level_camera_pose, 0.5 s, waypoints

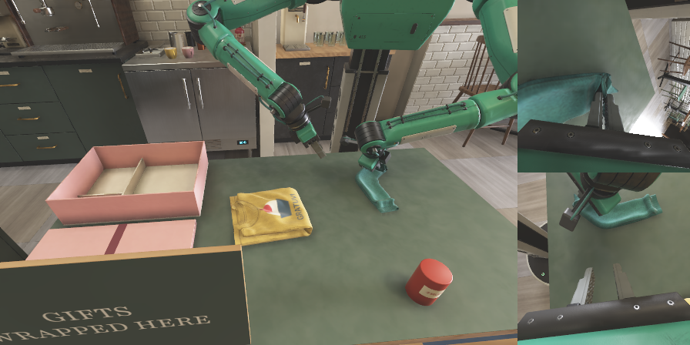R 186 422 661, 57 82 5, 7 1 -100, 30. L 413 511 711, 49 76 43, 58 -65 50, 5. Base. Camera 541, -1 61 79, 100 2 0
R547605415557582505507501400030 L603628428549576543558435550005 B500500500

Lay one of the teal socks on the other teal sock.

L602629427554569548552428545005
